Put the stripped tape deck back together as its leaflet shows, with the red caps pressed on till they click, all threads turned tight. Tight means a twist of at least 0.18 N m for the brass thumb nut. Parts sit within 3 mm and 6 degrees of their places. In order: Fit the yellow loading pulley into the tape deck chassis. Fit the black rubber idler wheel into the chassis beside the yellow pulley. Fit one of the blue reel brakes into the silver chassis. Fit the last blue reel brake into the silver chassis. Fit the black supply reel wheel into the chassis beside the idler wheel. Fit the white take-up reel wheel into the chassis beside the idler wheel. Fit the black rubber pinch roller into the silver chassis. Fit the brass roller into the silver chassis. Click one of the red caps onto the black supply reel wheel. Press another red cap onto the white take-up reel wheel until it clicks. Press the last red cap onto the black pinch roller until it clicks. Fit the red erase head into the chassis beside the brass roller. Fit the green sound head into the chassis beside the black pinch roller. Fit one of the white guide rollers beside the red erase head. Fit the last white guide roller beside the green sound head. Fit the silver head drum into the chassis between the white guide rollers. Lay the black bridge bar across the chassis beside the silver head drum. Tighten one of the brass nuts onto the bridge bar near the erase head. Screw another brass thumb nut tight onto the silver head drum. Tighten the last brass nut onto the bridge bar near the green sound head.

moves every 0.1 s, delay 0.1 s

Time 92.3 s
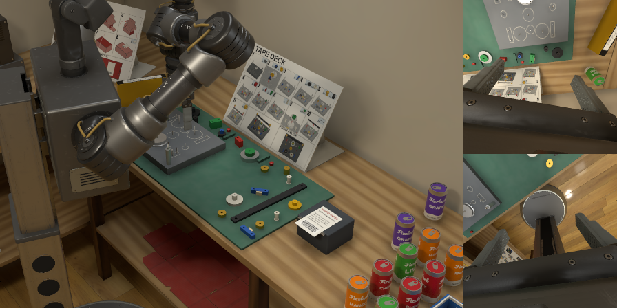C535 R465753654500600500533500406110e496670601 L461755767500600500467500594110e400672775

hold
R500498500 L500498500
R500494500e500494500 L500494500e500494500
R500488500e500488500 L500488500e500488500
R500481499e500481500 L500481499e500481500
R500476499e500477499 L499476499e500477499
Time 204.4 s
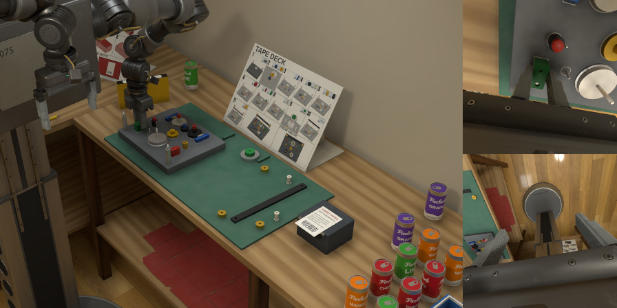C535 R409707580500600500428500430110e374623529 L421825756500600500563500423029e467713750

hold
hold
L500494500
L500482499
L511475494500497500500
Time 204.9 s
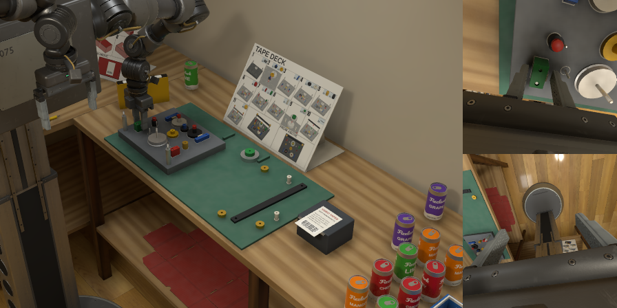C535 R409707580500600500428500430110e374623529 L421824756500600500563500423037e467713750

L528476484500492500500
L548484474500486500500
L561489467500483500500
L567494464500481500500
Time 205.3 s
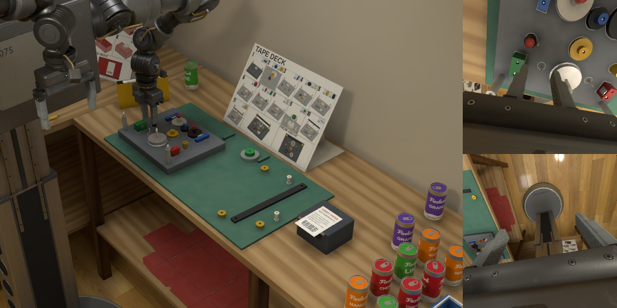C535 R409707580500600500428500430110e374623529 L430816751500600500570500429037e475703748

L569496462500481500500
L568498463500481500500
L568498463500481500500
L569500463500480500500
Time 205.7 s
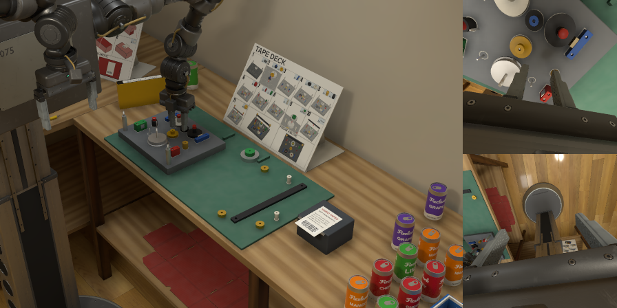C535 R410707580500600500428500430110e374623529 L455814737500600500585500448037e485689741

L568501464500481501500
L568502463500481501500
L569503463500481500500
L568504463500480500500
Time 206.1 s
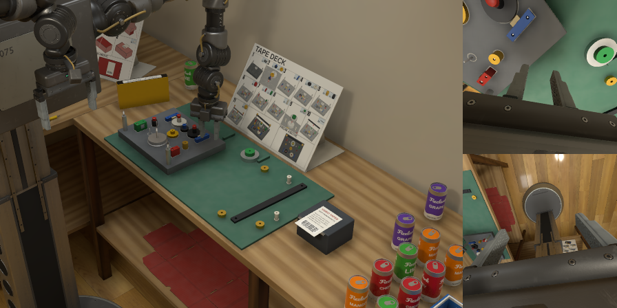C535 R409707580500600500428500430110e374623529 L481814723500600500596500471037e488684739

L567505464500480500500
L568505463500480500500
L567506463501481500500
L569508463501481500500
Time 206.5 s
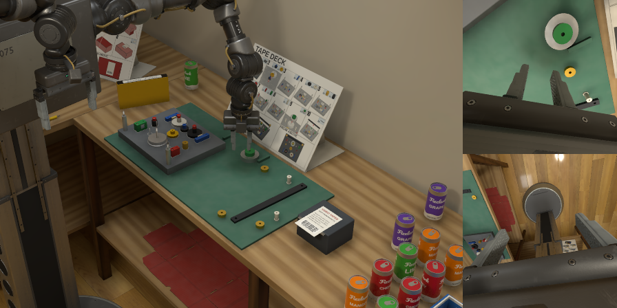C535 R409707580500600500428500430110e374623529 L510816707500600499600500500037e489694737

L568510463501481500500e513554463
L563512465500482500500e517549453
L555514469501485500500
L541515477501489499500
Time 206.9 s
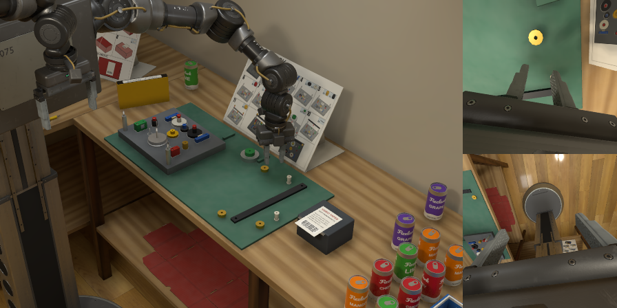C535 R409707580500600500428500430110e374623529 L533819695500600499598501522037e494713724

L525516485501493499500
L512513494
hold
hold
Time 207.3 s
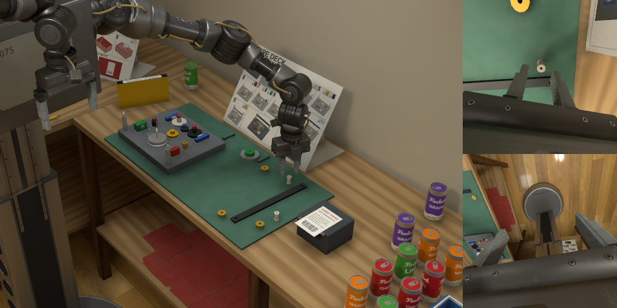C535 R409707579500600500428500430110e374623529 L545825688499600499594501533037e498723709

hold
hold
L501507501500500500490
L501513500
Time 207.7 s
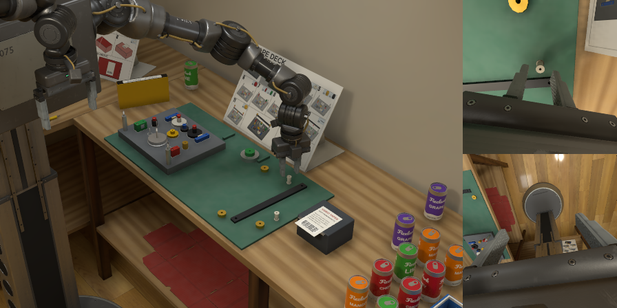C535 R409707580500600500428500430110e374623529 L545826688500600500595500533037e498723709

L500519500
L500519500
L500517501
L500512499
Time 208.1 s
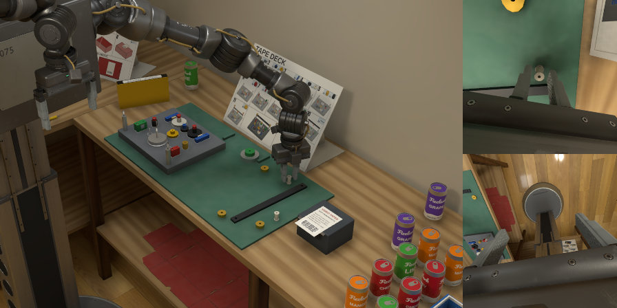C535 R409707580500600500428500430110e374623529 L545832688500600500595501533027e498727704

L500506499
hold
hold
L500500501501500500473
hold
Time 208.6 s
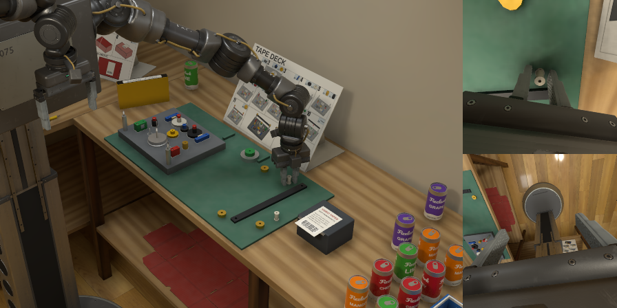C535 R409707580500600500428500430110e374623529 L545835688500600500595500533027e497729701

hold
hold
hold
hold
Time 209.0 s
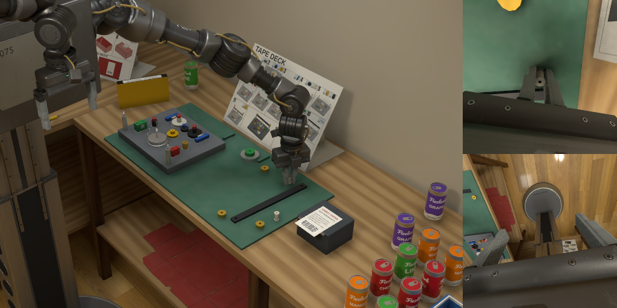C535 R409707580500600500428500430110e374623529 L545835688500600501595500533014e497729701

L498498500
L493489502
L485480506
L466475514
L447475521499500500500
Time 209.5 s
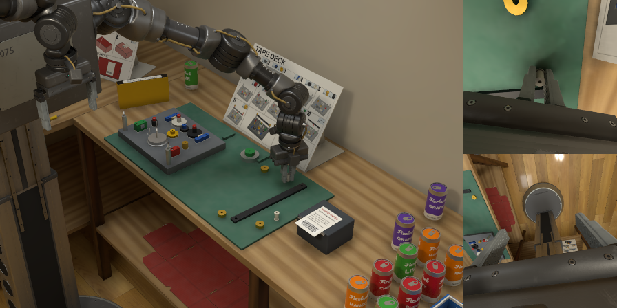C535 R410707579500600500428500430110e374623529 L544833688500600501595500533014e497726707

L434477527
L429480527
L426484527
L424486527
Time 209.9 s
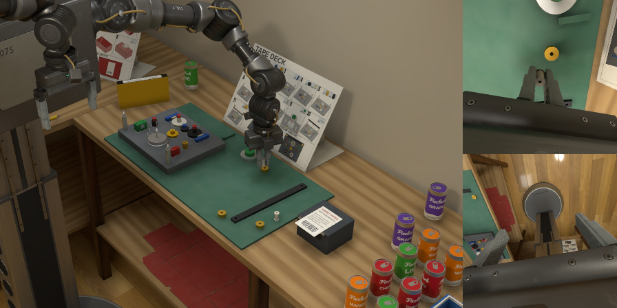C535 R409707580500600500428500430110e374623529 L521823698501600501595499533014e490711730

L425488528
L425489529
L425491530
L426492529
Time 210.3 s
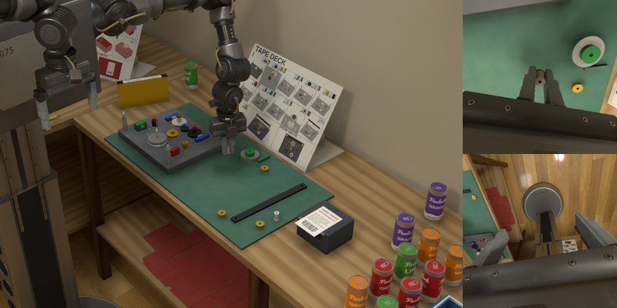C535 R409707579500600500428500430110e374623529 L493818708500600501595499532014e488693738

L425494529
L427496529
L432500527
L441505523
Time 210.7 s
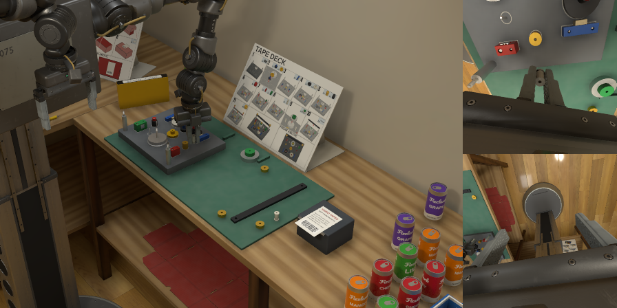C535 R409707580500600500428500430110e374623529 L465816719500600500595500532014e487689740

L460510515
L477513509
L490510504
L497505501
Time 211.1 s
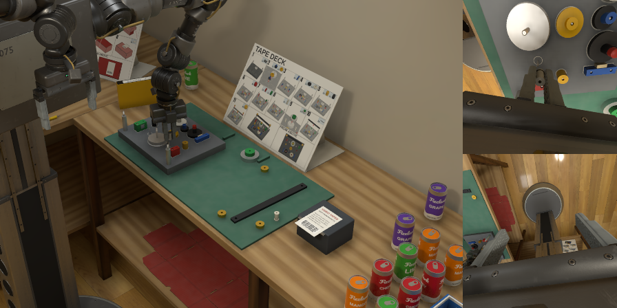C535 R409707580500600500428500430110e374623529 L448819726500600500595500533014e482697743

hold
hold
hold
hold
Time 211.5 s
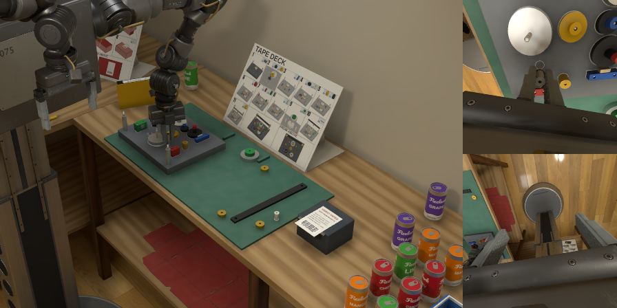C535 R409707580500600500428500430110e374623529 L447820727500600500595500533014e481698744

L500501500
L500503500
L500505500
L500506499
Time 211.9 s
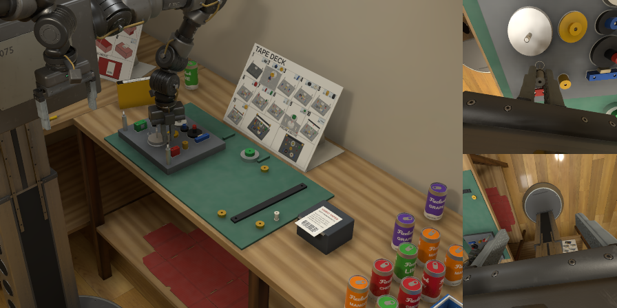C535 R409707580500600500428500430110e374623529 L447821727500600500595500533014e481699744

L499506499
L499506500
L500506500
L500506500
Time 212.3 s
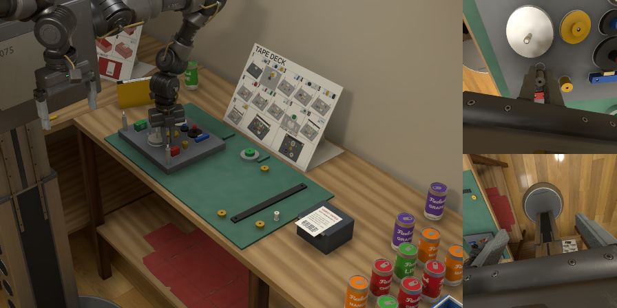C535 R409707580500600500428500430110e374623529 L447823727500600500595500533014e480701744

L500506500
L499506500
L500507500
L500507500
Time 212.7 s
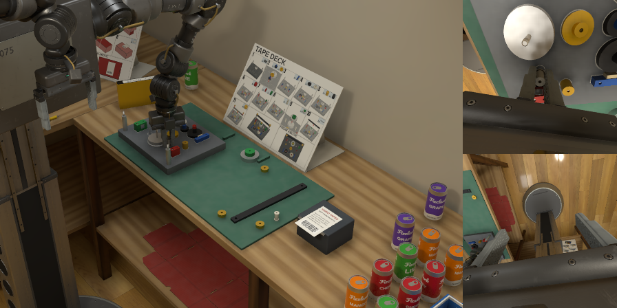C535 R409707580500600500428500430110e374623529 L447825727500600500595500533014e480703744

L500506500
hold
hold
hold
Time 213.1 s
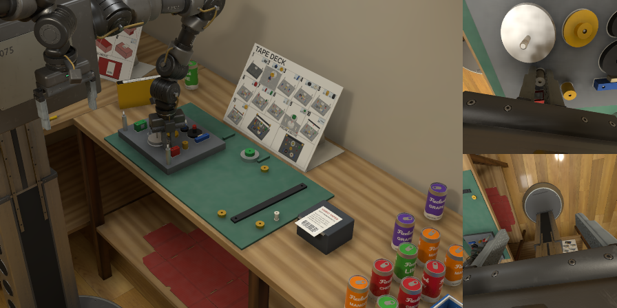C535 R409707580500600500428500430110e374623529 L447827727500600500595500533014e479704745

L500500500500500500513
hold
hold
hold
hold
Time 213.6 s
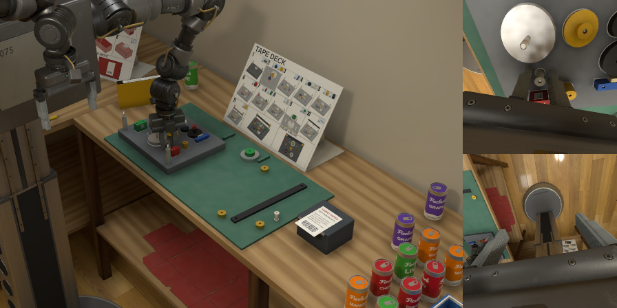C535 R409707580500600500428500430110e374623529 L447827727500600500595500533027e479704745

hold
L500495500
L500483500
L503473497
L512471488
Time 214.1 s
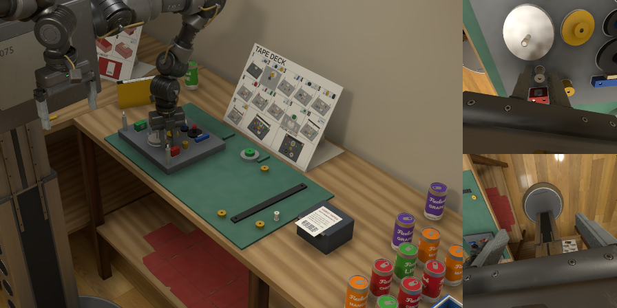C535 R409707580500600500428500430110e374623529 L447824727500600500595500533027e480703744

L524477475
L539484461
L550490451
L555494447
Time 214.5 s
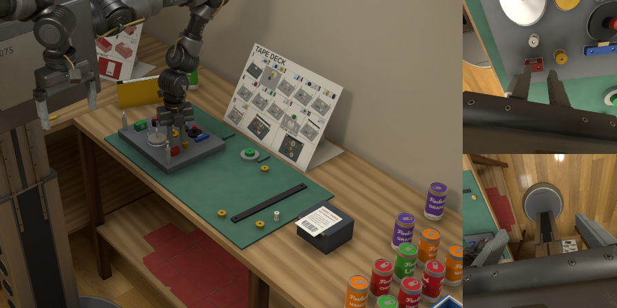C535 R409707580500600500428500430110e374623529 L455816719500600500595500533027e485693741

L557497447
L555499448
L555500448
L555501447
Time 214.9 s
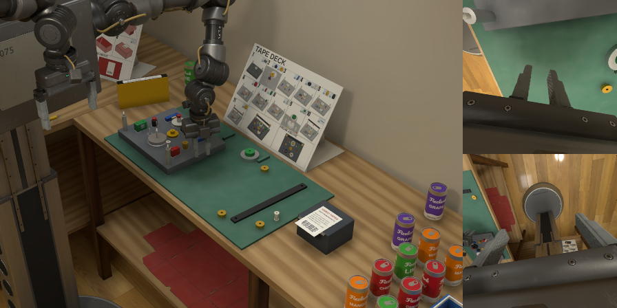C535 R409707580500600500428500430110e374623529 L476815699500600500595500533027e488696738

L555502447
L554504447
L554505447
L554506447
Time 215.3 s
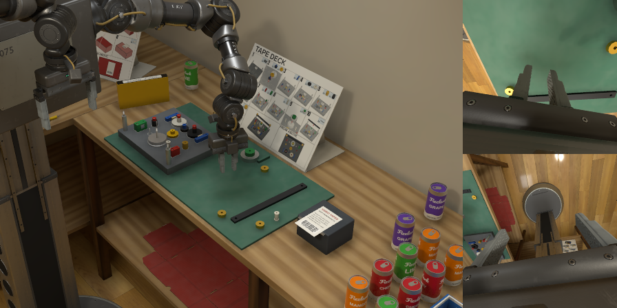C535 R409707580500600500428500430110e374623529 L497815679500600500594500533027e490712730

L554507447
L554510448
L552512450
L545514456
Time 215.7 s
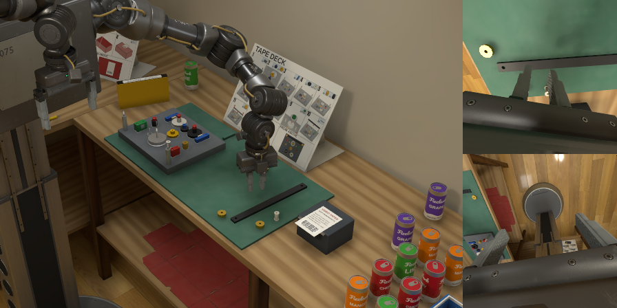C535 R409707580500600500428500430110e374623529 L520818656499600499594501533027e495727710

L535516466
L522517479
L512515491
L505510498
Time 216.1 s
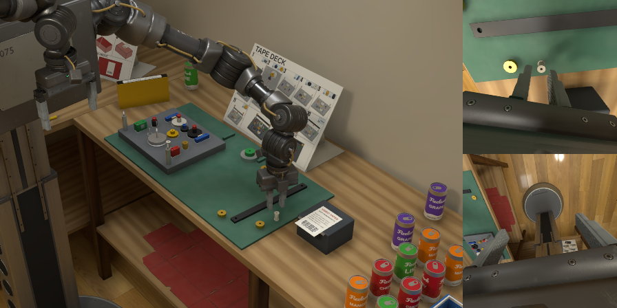C535 R410707579500600500428500430110e374623529 L532824643499600500594501533027e499732690

hold
hold
hold
L500511500
